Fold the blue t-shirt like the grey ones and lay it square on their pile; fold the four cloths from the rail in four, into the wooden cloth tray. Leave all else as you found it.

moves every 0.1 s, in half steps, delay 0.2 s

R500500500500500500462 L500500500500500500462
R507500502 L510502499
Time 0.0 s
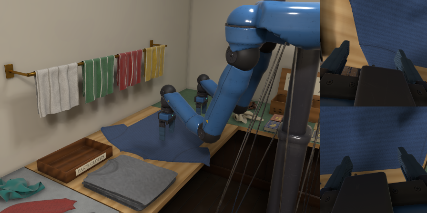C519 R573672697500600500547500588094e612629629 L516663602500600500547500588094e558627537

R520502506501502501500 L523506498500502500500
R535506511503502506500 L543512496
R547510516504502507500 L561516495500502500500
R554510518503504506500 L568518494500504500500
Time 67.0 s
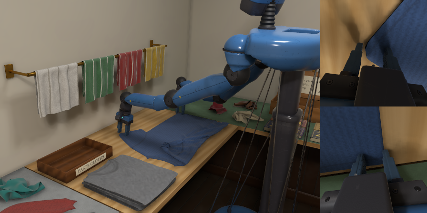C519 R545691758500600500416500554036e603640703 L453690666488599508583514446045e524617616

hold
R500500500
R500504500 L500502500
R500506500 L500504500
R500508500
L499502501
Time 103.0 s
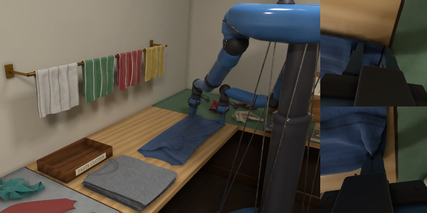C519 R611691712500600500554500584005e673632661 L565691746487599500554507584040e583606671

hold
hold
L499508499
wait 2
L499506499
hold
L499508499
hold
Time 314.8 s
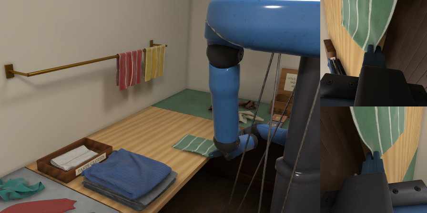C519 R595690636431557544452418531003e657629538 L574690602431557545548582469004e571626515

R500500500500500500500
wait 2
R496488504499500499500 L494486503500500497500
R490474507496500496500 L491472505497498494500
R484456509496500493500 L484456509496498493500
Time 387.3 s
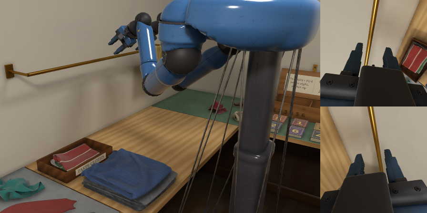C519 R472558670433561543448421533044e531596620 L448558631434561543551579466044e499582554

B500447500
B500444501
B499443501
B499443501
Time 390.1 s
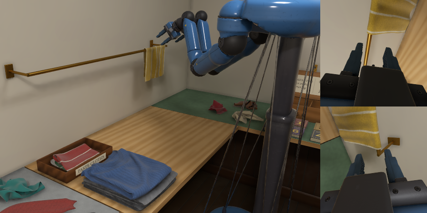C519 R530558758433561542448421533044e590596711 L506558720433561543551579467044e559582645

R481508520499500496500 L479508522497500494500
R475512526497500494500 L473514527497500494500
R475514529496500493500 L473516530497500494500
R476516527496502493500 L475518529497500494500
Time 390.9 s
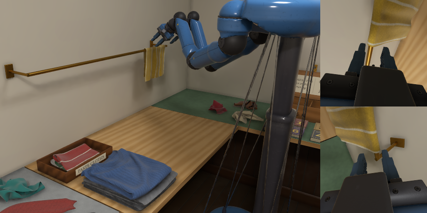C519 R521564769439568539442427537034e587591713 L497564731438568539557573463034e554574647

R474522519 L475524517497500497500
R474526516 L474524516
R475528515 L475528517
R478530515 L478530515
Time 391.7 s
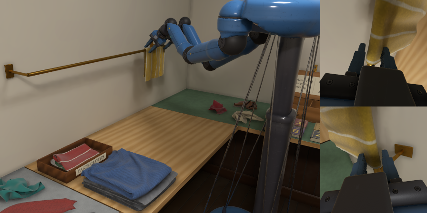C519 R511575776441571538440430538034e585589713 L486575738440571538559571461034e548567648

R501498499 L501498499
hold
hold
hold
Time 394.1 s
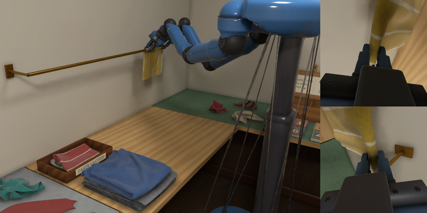C519 R510575776440571538441429538019e585590713 L486575738441571538560570462019e548567648

hold
hold
hold
hold
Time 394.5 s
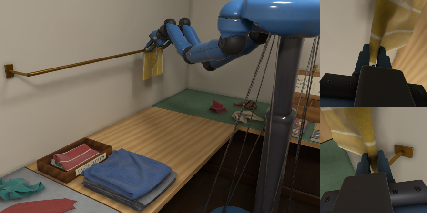C519 R510575776440570539441429538019e585590713 L486575738441571538560570462019e548567648

hold
hold
hold
R501500499 L501498499
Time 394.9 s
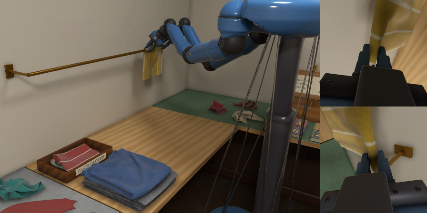C519 R510575776440570539441429538019e585590713 L486575738441571538560570462019e548567648

R503498497 L503496497
R504498496 L504496496
R504496496 L506494497
R506494495 L507492496
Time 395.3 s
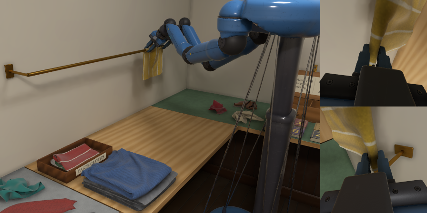C519 R510575776440570538441429538019e585590713 L486575738441571538560570462019e548567648

R507492493 L509492495
L507492493501500501497
R507492493499500499497 L507492493
L507492493
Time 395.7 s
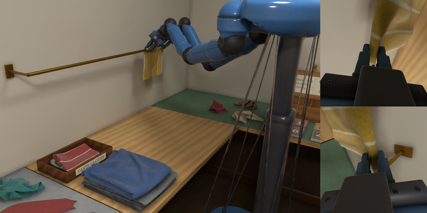C519 R511575776440571538440429538019e585590713 L486575738441571538560571462019e548567648

R507492493500502500497 L506492495500500500497
R504496496500502500497 L504496496499500501497
R501496499 L501498499
R500496500500500500497 L501498499500500500497
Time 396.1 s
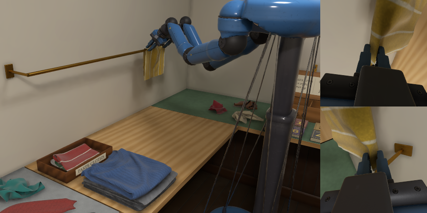C519 R512573774441571539441430539013e585590713 L488573737441570539559571462014e549568648

R501496499 L501498499
R503496497500500500497 L503496497500500500497
R504494496 L504494496
R506494497500500500497 L504494496500500500497
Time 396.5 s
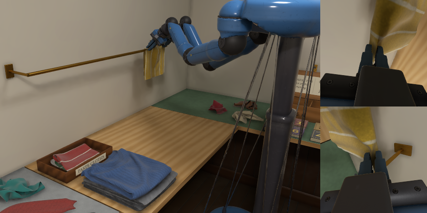C519 R512573774441571539440430539005e585590713 L488573737440570538559571462005e549569648

R506496497 L503496497
R503502497 L504502499
R500500500 L503502500
R500498500 L500500500
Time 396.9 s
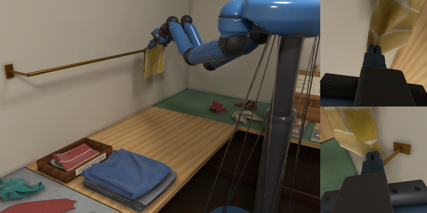C519 R514572773441571539441429539003e585589713 L489571736440570539559571462003e549569648

R501498499499500501507 L501498499500500500507
R503496497 L503496497
R503496497 L503496497
hold
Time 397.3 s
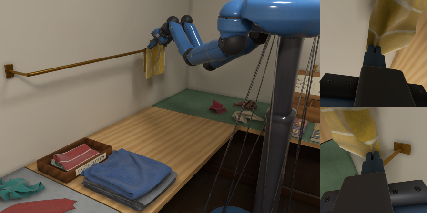C519 R514571773441571538441430539003e585589713 L490571736440570539559571462003e549569648

R501498499 L501498499
hold
hold
hold
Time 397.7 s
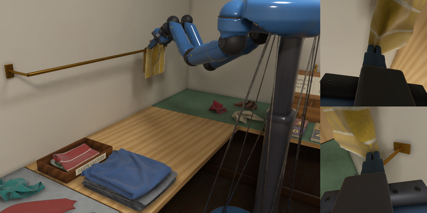C519 R514571773441571538441430539003e585589713 L490571735440570539559571462003e550569648

hold
R503486497501500501490 L503486497501500501490
R507472496504500504500 L506474495504500504500
R513458493507498507500 L512460492504500507500
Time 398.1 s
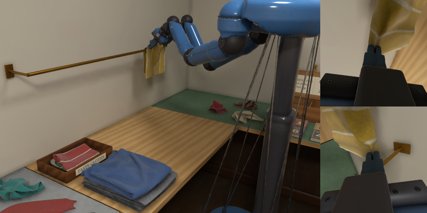C519 R514571773441571538441430539003e585590713 L490571735440570539559571462003e550569648

R516450491507498510500 L516448491507500510500
R519444488508500512500 L517442489508500512500
R518444487508500512500 L518446487507500510500
R518446487508500512500 L518446487507500510500
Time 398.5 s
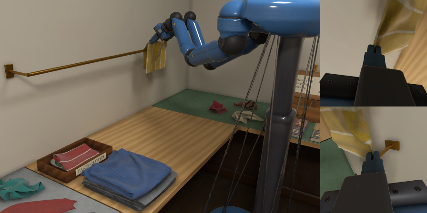C519 R517561772436565541445424535003e586589714 L492561734436565542554576465003e551570648

R520446487508500512500 L519446488508500512500
R522446485507500510500 L520446487508498512500
R522444485507500510500 L523446484507498510500
R526448484508500512500 L526448484505500512500
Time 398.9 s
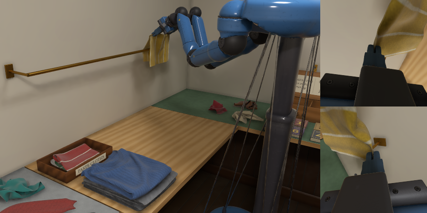C519 R521549769431557545452418530002e586588715 L496549731431557545548582469003e554571649

R528452483507500513500 L528452483507500513500
R529456481507498513500 L529458481508500512500
R531462480508498512500 L532462479508500512500
R535468479507500510500 L535468476507500510500
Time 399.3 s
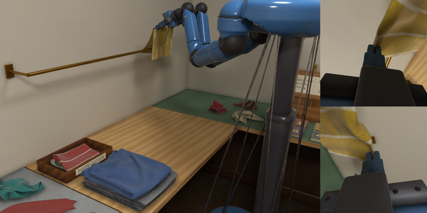C519 R527538765426548548460412526002e586586717 L502538727426548548541588474003e558571650

R539470475507500510500 L538470476507500510500
R542474472507500510500 L542474475505498512500
R544478471507500510500 L544478471505498512500
R538484476505500509500 L538484476505500509500
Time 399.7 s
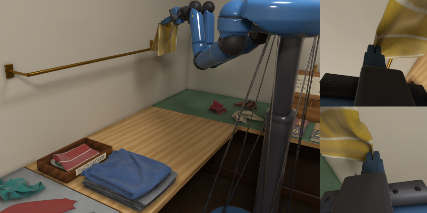C519 R535531760423539550467408521002e589586719 L510531722423540550533592479003e563574650

R528490483503500506500 L528490483505500506500
R513496491 L513494491
R501500499501500501500
hold
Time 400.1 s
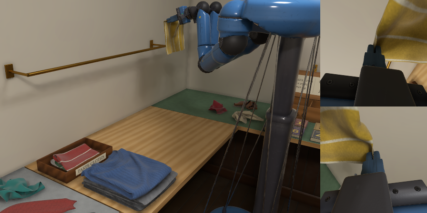C519 R542528755421533551472406518002e592588720 L518528717421533551528594482003e569578649

hold
hold
B497503497
B492507491
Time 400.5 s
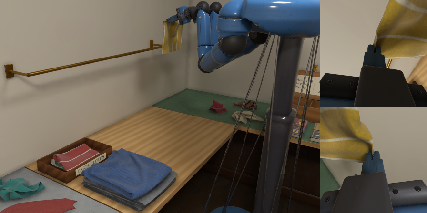C519 R542528755421533551472406518002e593589720 L517528717421533551528594482003e569579649

B487512484
L505496490501500501500 B482517477
B477523471
B472527466
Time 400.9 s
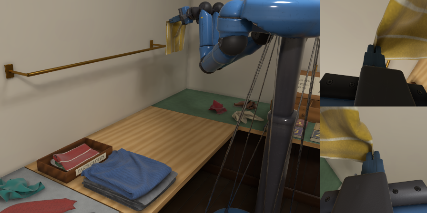C519 R548529754422533554473406519002e597589717 L522529717423533554528594481003e571579646

B468531461
B465534457
B462538452
B460540449
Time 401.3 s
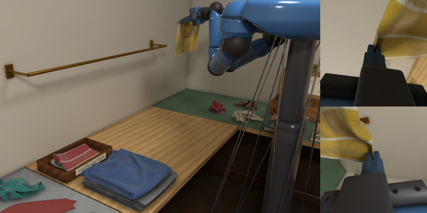C519 R570529743429533562475406521002e612589703 L540528709429533562525594479003e580579635

B458542447
B457544445
B456545444
B456544445
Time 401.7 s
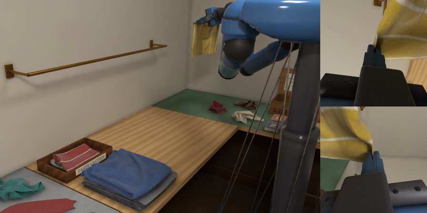C519 R598529725440533573479405525002e633589679 L563528696440533573521594475003e590579617

B457543446
B459542447
B460540449
B462537452
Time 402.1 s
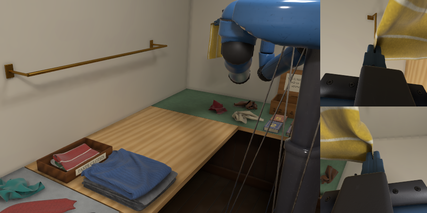C519 R624528700453532582484405528002e651589650 L585528678453533582517595472003e598579596

B465534456
B469531461
B473527466
B477522472
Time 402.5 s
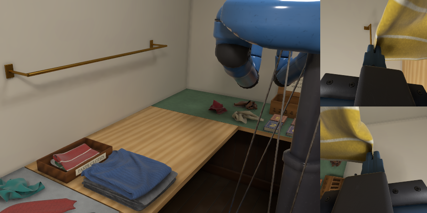C519 R642528677465532588488405530002e662589622 L600528660465533588512595470003e602579577

B482517478
B487512484
B493507490
hold
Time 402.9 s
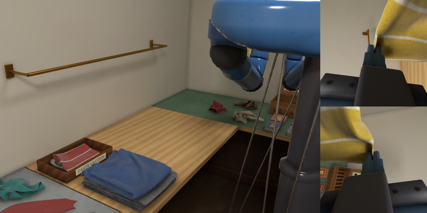C519 R651528662472532590490405531002e667589605 L607528649473533591510595469003e603579565

hold
hold
hold
hold
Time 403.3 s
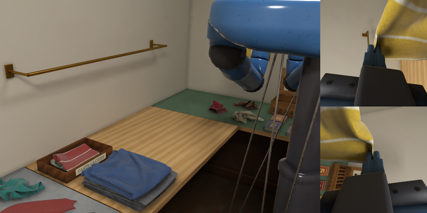C519 R652528661473533591490405531002e667589601 L609528649474533591510594469003e603579563

hold
hold
hold
hold
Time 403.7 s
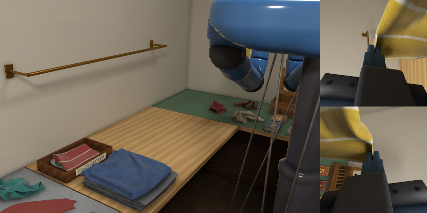C519 R652528661473533591490405531002e667589602 L609528648474533591510594469003e603579563

hold
R494510500497504500500 L493510504499504501500
R487524498497506500500 L484524509497506500500
R477538499494510500500 L474538516494510500500
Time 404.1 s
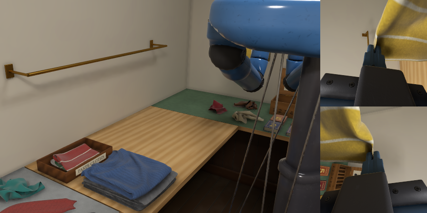C519 R652529662474533591491406531002e667589602 L609529649474533591509594468003e603579563

R470546500493514498500 L465546521493514498500
R469552502492516500500 L464552523493514498500
R470554500492514500500 L465556524492514500500
R473554500492514500500 L469554523492516500500
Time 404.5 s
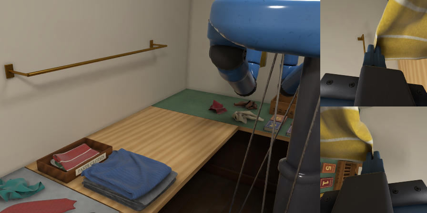C519 R647538662482537591493407536002e660594598 L603538653482537591507593464003e596584564

R475554499493516501500 L471554521492516500500
R475554499493516498500 L472554520492514500500
R473554498493514498500 L472554520492514500500
R472554499492514500500 L471554521492514500500
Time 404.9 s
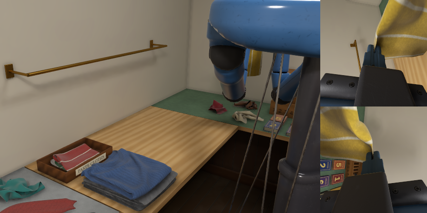C519 R641550662492542590498409542002e651602591 L596550658492543590503590457003e586591564

R470556500492514500500 L469554523494516500500
R472556499492514500500 L471556521494516500500
R472556499492516500500 L472556520492514500500
R472556499492516500500 L475554520492514500500
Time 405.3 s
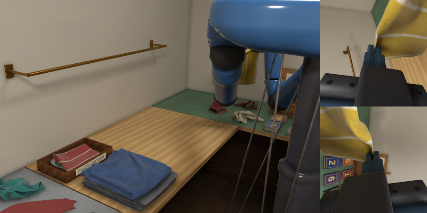C519 R635563662502548588502412548002e644608583 L589562663502548588498588452003e577596563

R472556499493514501500 L475556520492514500500
R472556499493514501500 L474558522493514501500
R469556499491514502500 L472556523491516502500
R467556500491514502500 L472556523491516502500
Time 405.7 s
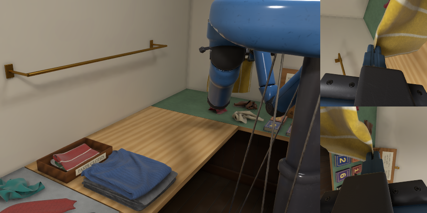C519 R629575662512553584508415552002e640612575 L584575668511553584493585447003e569599562

R466556501491516502500 L472556526491516502500
R465558500491516502500 L472558526491516502500
R463558499491514502500 L473556527493514504500
R465558500491514505500 L473556527493514504500
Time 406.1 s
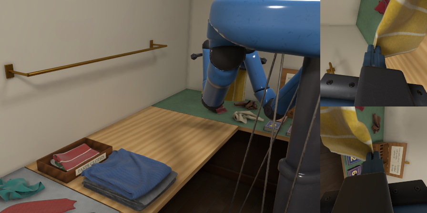C519 R621588662521559578516419556003e636613571 L578588674520559578484581443003e563599562

R466558499491516505500 L474558524491516502500
R468558497491516502500 L476558522491516502500
R470560497491514502500 L478558520491514502500
R473560498491514502500 L482560516491514502500
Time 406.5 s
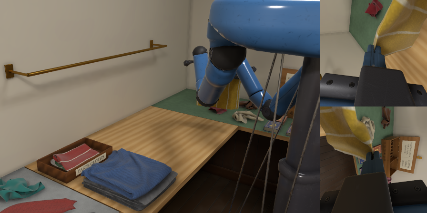C519 R614601662528564572525423559003e633614569 L572601680528564571476577441003e558597565

R478560496493514504500 L485560514493516504500
R482560492491514505500 L491560508493514504500
R488562490490514504500 L493560504493512504500
R491564490493510504500 L494564500494510503500
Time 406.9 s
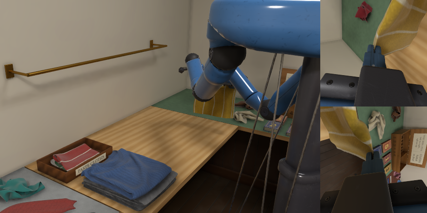C519 R608615662534569564533427560003e630613568 L568615684534569564467572440003e554592568

R492566491496504504500 L497566497494506503500
R492568491496502504500 L497566494496504504500
R492566488494502503500 L496564493496502504500
R489562483494502503500 L491564487496502504500
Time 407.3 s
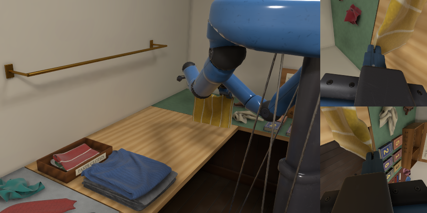C519 R606630660536573558538431562003e630614566 L567630684537573558462569438003e552589570

R485558478496502504500 L487558480496502504500
R479554468 L480554469496500501500
R475550461497500503500 L475550461496500501500
R475550458496500501500 L473550456497500503500
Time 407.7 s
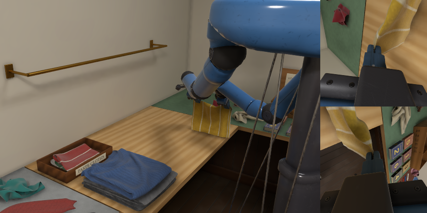C519 R603643656536575555541434563003e631616563 L565643680536575555459566437003e552590569

R476550459496500501500 L475550458497500503500
R476550462497500503500 L475550461
R476550462497500503500 L476550462499500501500
R475548461 L476550462497500503500
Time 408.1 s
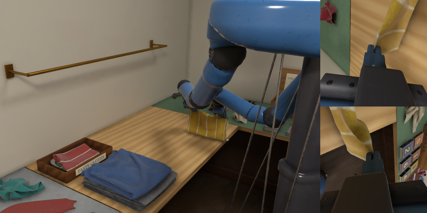C519 R597655647535577553542436565003e631618558 L559655671535577553458564435003e550599562

R475548461497500503500 L475548461
R475546458 L473546459499500501500
R475546458 L475546458497500500500
R475546458499500501500 L475544458
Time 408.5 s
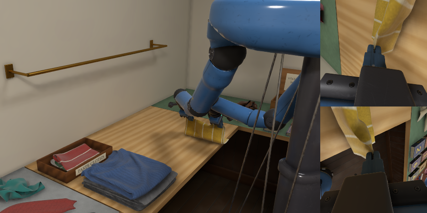C519 R592666638534578552543438566003e631619554 L553666663534578552457562434003e548605555

R473544456497500503500 L475546455499500501500
R472544455 L474544454499500501500
R474542454 L472542455499500501500
R472538452499500501500 L474540454499500501500
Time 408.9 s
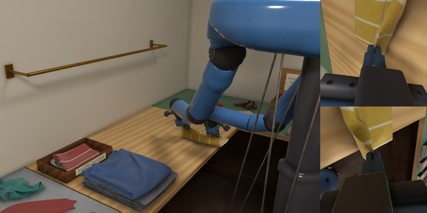C519 R586676629533579551543439566003e630620551 L548676653533579551457561434003e546611548

R472536452 L472536452499500501500
R472532449 L474532451499502501500
R472528447499502501500 L474530451
R468522445499504501500 L475522449500504500500
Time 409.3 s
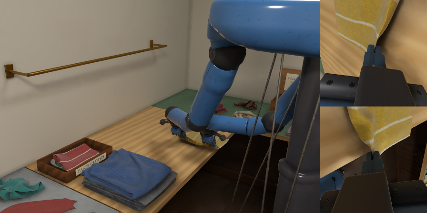C519 R580685618533579551543439566003e627620548 L541684643533580551457560433003e545616540

R468514445 L472514449
R475506455497502500500 L476508459500504500500
R481502468499502501500 L483504470
R489502483500502500500 L491500484
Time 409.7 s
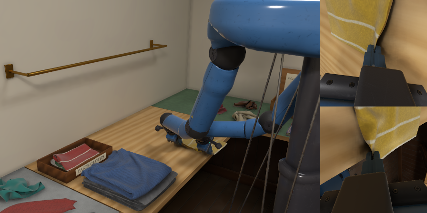C519 R573689606534580550545440566003e623618545 L535689632534580550455560434003e544620532

hold
hold
hold
hold
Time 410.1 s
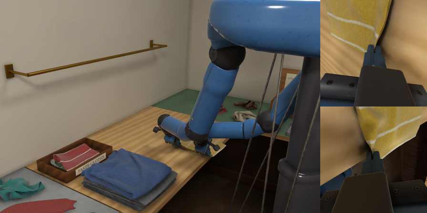C519 R571689603535580550545439565003e620618544 L534689629535580550454560435003e544621529

R500498500500500500513 L500500500500500500513
hold
hold
hold
hold
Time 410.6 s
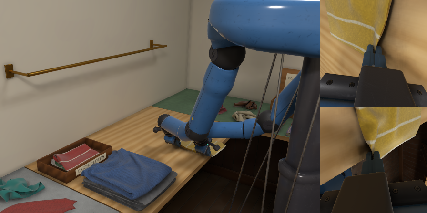C519 R571689603535580550545440566003e620618544 L534689629535580550455560435012e544621529

R500500500
hold
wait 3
R492484488 L495484491
R485470478 L488470481500498500500
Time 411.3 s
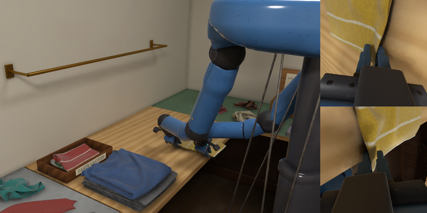C519 R571689603535580549545440566016e620618544 L534689629535580549454560435016e544621529

R487460480499492501500 L483460472499492501500
R495456488499484501500 L483454470499484501500
R508456500496476501500 L491456470496476501500
R521460514496468501500 L501462469494468503500
